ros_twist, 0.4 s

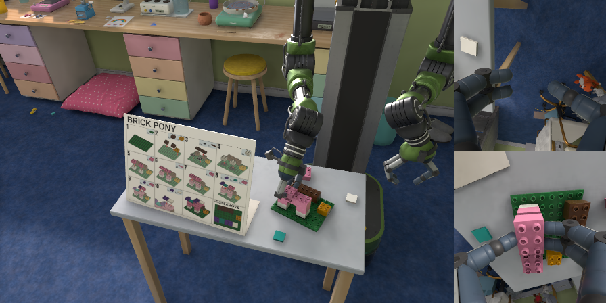R 520 -172 71, -1 -1 -100, -95 31 1, 27, tips 0 -22 129, 12 22 129, -12 22 130. L 413 157 93, 15 -4 -99, -13 99 -7, 43, tips 0 31 129, 12 -29 131, -12 -29 131. Base. Camera 1244 -96 848, -72 -26 -65, -30 95 -5

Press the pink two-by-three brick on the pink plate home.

right_twist: {linear: {x: 0.001, y: -0.001, z: -0.018}, angular: {x: 0.00, y: 0.00, z: 0.00}}
right_gripper: {position: 0.012}
right_thumb: {thumb_x: 0.000, thumb_y: 0.000, thumb_z: 0.000}
right_index: {index_x: 0.000, index_y: 0.000, index_z: 0.000}
right_middle: {middle_x: 0.000, middle_y: 0.000, middle_z: 0.000}
left_twist: {linear: {x: 0.000, y: 0.000, z: 0.000}, angular: {x: 0.00, y: 0.00, z: 0.00}}
left_gripper: {position: 0.043}
left_thumb: {thumb_x: 0.000, thumb_y: 0.000, thumb_z: 0.000}
left_index: {index_x: 0.000, index_y: 0.000, index_z: 0.000}
left_middle: {middle_x: 0.000, middle_y: 0.000, middle_z: 0.000}
cmd_vel: {linear: {x: 0.000, y: 0.000}, angular: {z: 0.000}}
